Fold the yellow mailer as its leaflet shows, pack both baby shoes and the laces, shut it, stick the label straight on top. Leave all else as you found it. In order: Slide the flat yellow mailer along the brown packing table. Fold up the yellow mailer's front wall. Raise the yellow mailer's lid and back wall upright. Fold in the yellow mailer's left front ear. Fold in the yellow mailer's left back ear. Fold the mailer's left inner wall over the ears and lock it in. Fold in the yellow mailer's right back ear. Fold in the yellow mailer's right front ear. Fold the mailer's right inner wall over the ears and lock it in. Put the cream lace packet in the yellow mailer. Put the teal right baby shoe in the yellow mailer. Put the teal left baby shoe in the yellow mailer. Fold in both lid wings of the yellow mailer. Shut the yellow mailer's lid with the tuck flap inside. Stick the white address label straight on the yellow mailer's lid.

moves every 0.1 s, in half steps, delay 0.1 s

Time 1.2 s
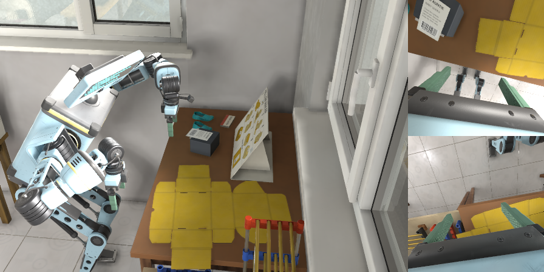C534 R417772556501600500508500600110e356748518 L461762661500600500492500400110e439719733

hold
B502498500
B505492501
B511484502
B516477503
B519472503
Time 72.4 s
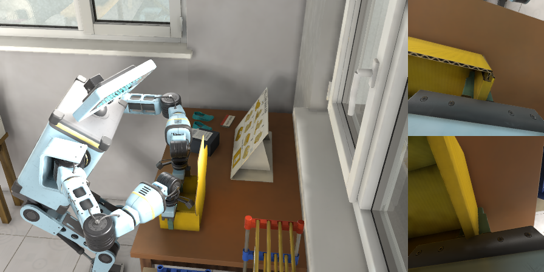C534 R464813560501600500489500401010e411763504 L471813614500600498510502599009e459750690

R499548502
hold
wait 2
R500548503499500502509
R499550504
R501550506
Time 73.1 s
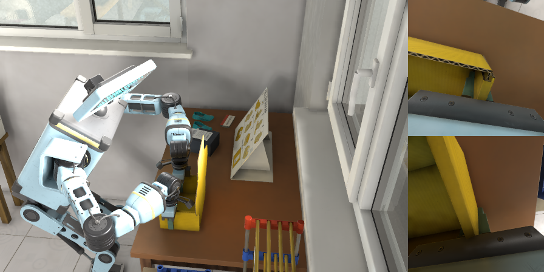C534 R464813560501600500488500401010e411763504 L471813614500600498510502599009e459750690

R500550507499500502509
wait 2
R501550506499500502509
hold
L501512506504498501509
R499548502494500501500 L502512504
R498546499490500503500 L502512501
R499546494486500502500
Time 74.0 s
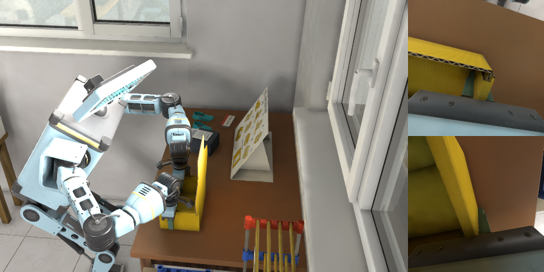C534 R464813560501600500488500401011e411763504 L471813614500600499510501600010e459750689

R500548493483500503500
R499550494
R499550494486502502509
hold
hold
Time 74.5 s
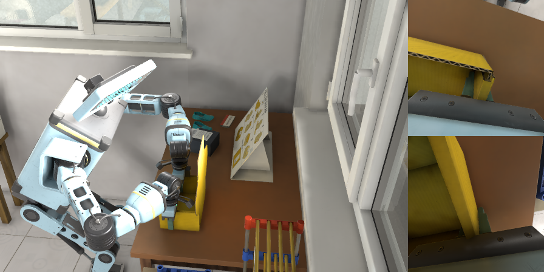C534 R464813559500600498489498401013e412763504 L471813614500600499510501600010e459750689

hold
hold
hold
hold
hold
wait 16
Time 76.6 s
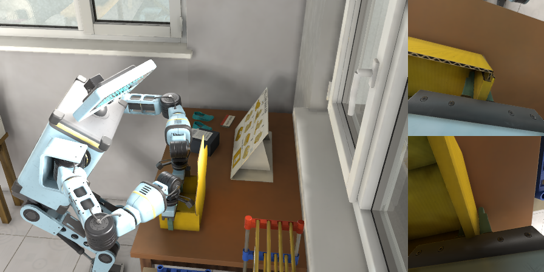C534 R464813559500600497489497401013e412763504 L471813614500600499510501600010e459750689

hold
hold
hold
hold
hold
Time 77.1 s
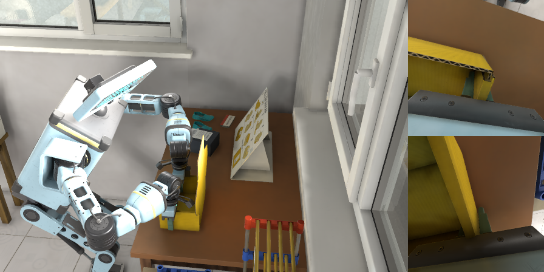C534 R464813559500600496489496401013e412763504 L471813614500600499510501600010e459750689

hold
hold
hold
hold
hold
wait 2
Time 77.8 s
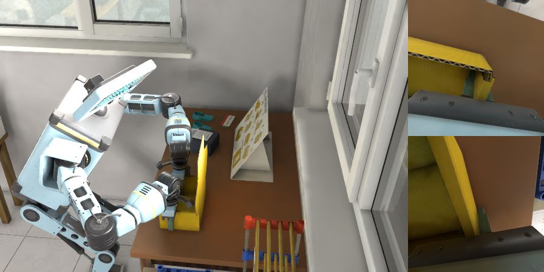C534 R464813559500600496489496401013e412763504 L471813614500600499510501600010e459750689

R500526497486502502517
R501506496483502503500
R505500496480500503500
R508498496479500502500
R508500496482502501500
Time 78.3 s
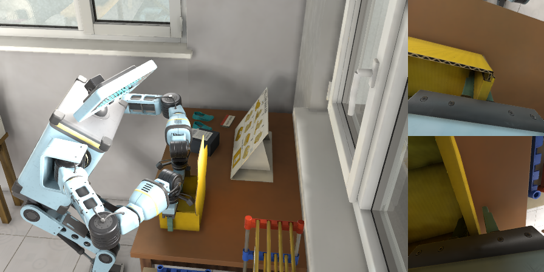C534 R464812558498599485489485402030e416763507 L471813614500600499510501600010e459750689

R505504496487500501500
R501516498
R501526498497500500500
R500536500
R498542499
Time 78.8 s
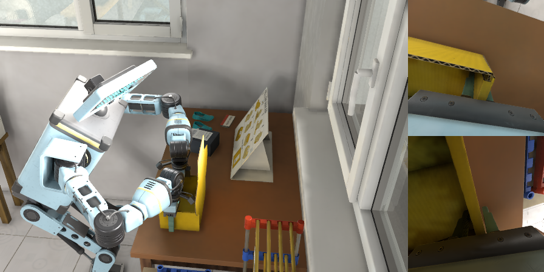C534 R465813558499598480488480403030e418764508 L471813614500600499510501600010e459750689

R498544499
hold
hold
R500546497
R500548497
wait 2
R498532496498500503471
R498516496
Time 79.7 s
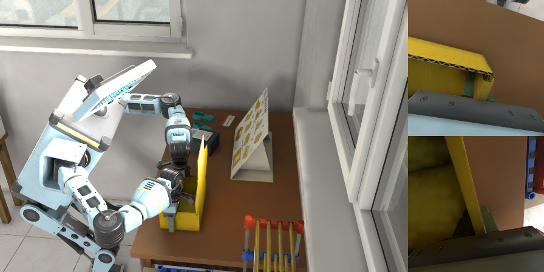C534 R465813558498598481489480403025e418764508 L471813614500600499510501600010e459750689

R498512496
R500512497
R501514496
R501520496
R501528496e505502504
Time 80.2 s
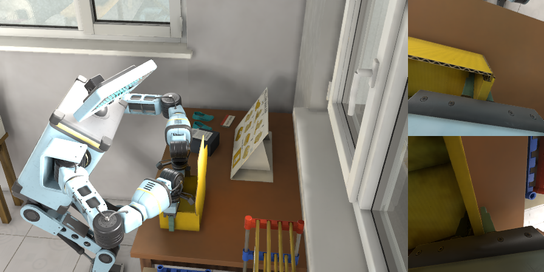C534 R465813558498598482489482402022e417764508 L471813614500600499510501600010e459750689

R499536494
R499538494
hold
hold
R500544497492502501509
R500550497
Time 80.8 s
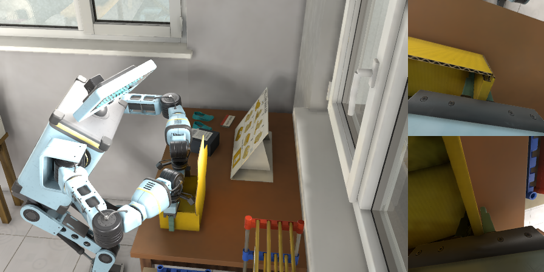C534 R465813558498598483489483402023e418763508 L471813614500600499510501600010e459750689

R500550497
hold
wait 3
R502522501502500501510
R502498504513500499505
R504492505521502498500
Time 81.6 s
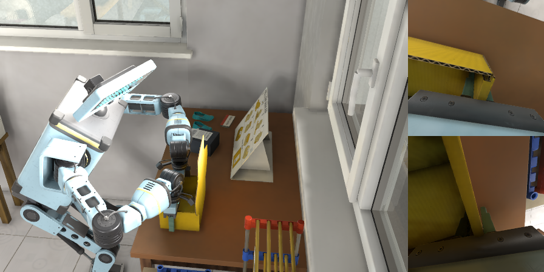C534 R465813559499599486489486402031e416763507 L471813614500600499510501600010e459750689

R504496505524502498500
R501506506516500499500
R500516503
R502514501
hold
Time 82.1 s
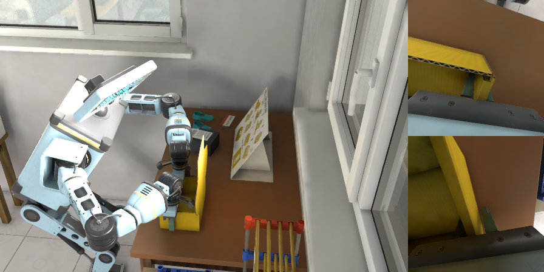C534 R466812560500600500488500401027e412763504 L471813614500600499510501600010e459750689

hold
R497504500502500501509 L502500504502498501540
R493492503 L501484506502498501540
R492470504 L501450506502498501540
R495446504 L499420502500500500540e497456500
R497426500 L500406500500500500532e494446501
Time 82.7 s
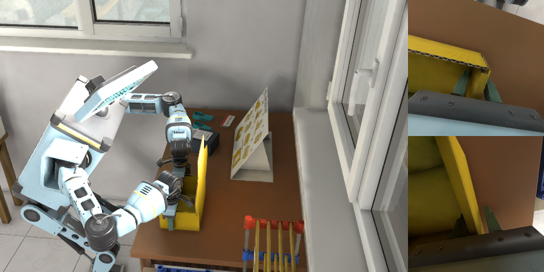C534 R465808560500600501488501401036e412761504 L471805615500600500509500600047e459745690

R500412500 L502406504e494448501
R500416500e509480501 L506428519501494498500e494460515
R500430500e513472507 L512452541501488498500e499470536
R502462501 L522470568502482497500
R502486501 L529474590502476497500
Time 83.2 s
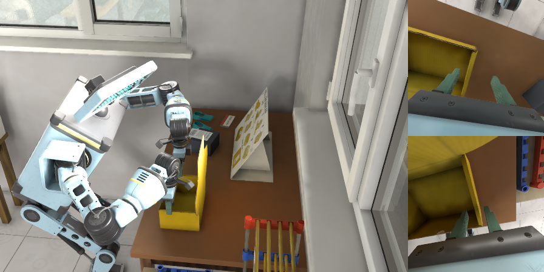C534 R464787560501600501488501401036e415754505 L473785621501600500503500600071e458734698

R499502502499500502500 L531478600504474498500
L531478600505474496500e487484582
L531480600504474495500e484486580
L533484601504474495500e482492576
L536490603504474495500e480496572
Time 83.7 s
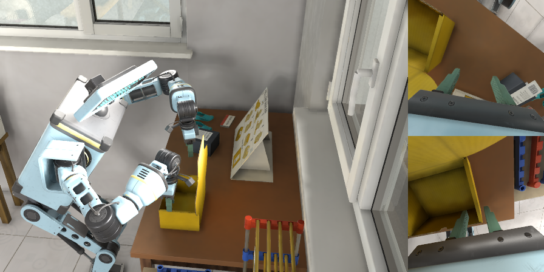C534 R464787560500600500488500401036e415754505 L482779648505600504478497598071e455732720

L536496603504474495500e478498568
L538498601504474495500
L539502600504474495500
L540510601504472495500
L540516601505472496500e476512550
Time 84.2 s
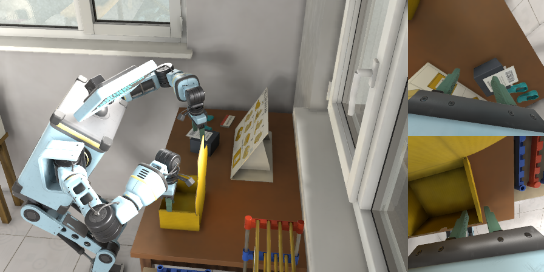C534 R464787560500600500488500401036e415754505 L493779676508599508454496589071e449734738

L540522598505474496500e475508544
L541524594504474495500
L541526597504474495500
L539526595504474495500
L539528595504474495500
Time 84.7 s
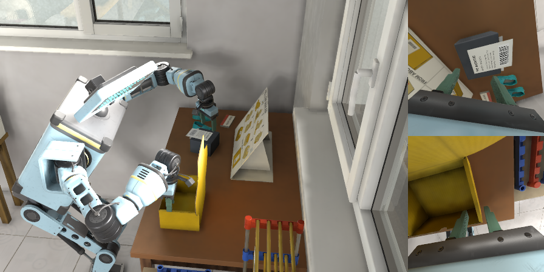C534 R464787560500600500488500401036e415754505 L504785703508599514433495574071e443738749

L541528594504474495500e490510517
L541528597505474494500
L542526595505474494500
L541528597504472495500
L542526595504474495500
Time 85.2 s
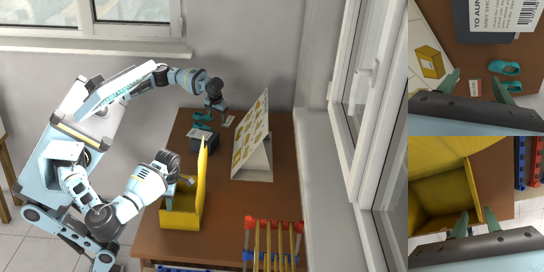C534 R464787561500600500488500401036e415754505 L516793730509598519416497555071e442742752

L539526595504474495500e506512492
L539526593505474494500e515512483
L538522584505476494500e520516475
L534520569504480495500e521514468
L521512540
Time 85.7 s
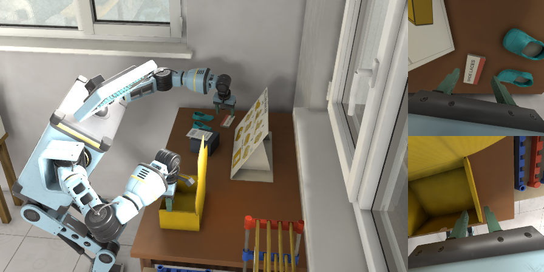C534 R464787560500600500488500401036e415754505 L526800755507597524405499533071e446746746

hold
hold
hold
hold
hold
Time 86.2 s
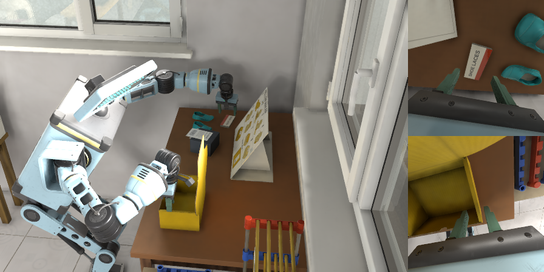C534 R464787560500600500488500401036e415754505 L528801758508597525405500530071e447746745

L498498499
hold
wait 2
R500498500 L502518501500502500495
L502536501500506500500
L503546502500508500500
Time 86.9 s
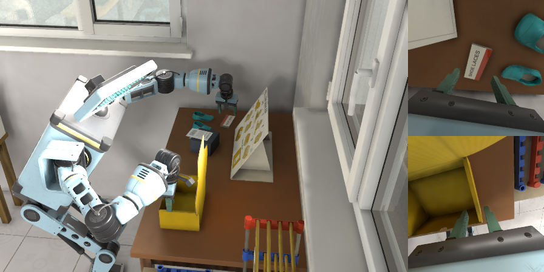C534 R464787560500600500488500401036e415754505 L528803758508597525405500532066e447748746

L503544502500508500500
L500542500500506500500
L500536500
L500522500
hold
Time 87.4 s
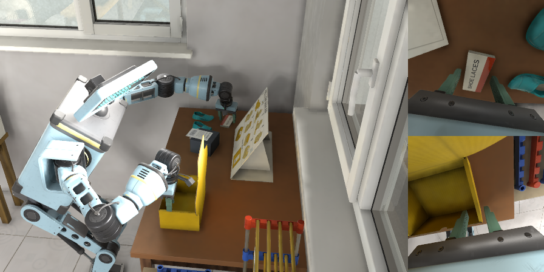C534 R464786561500600500488500401036e415754505 L528814758509597524407500536066e447753746

L500500500
hold
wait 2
L500500500500500500494
hold
hold
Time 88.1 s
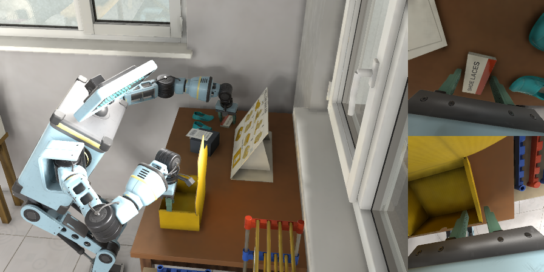C534 R464786560500600500488500401036e415754505 L529814758509597524407500536060e447753746

L500500500500500500494
hold
L500500500500500500494
hold
L500500500500500500494
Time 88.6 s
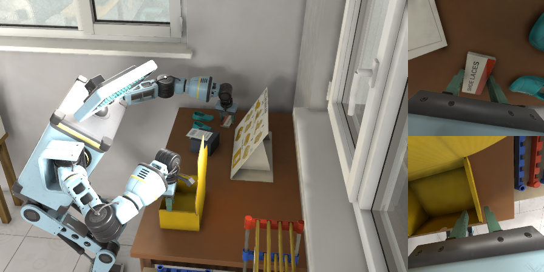C534 R464786560500600500488500401036e415754505 L529814758509597524407500536050e447753746

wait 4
R492484477 L500468500
R484466451 L498436499
R479458440 L493426485
R481464444 L488434469e490460510
R490478466 L480446449
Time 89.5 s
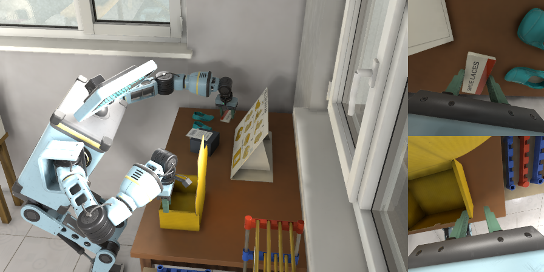C534 R461780551500600500488500401036e407751500 L528802756510597524407500537050e445746748

L475456430
L471462417
L469464410
L469468410
L470470409e504478488
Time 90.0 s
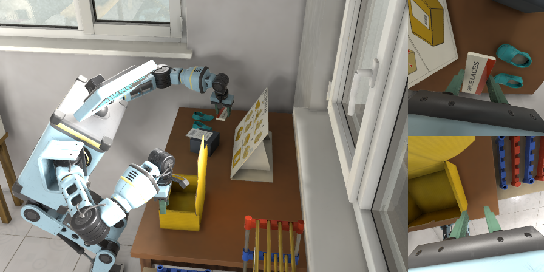C534 R460778548500600500488500401036e406751500 L520790735510597524407500537050e443740749

L471470407e510476480
L471470407e512480477
L469470410e513484475
L467470412e513480472
L469472420
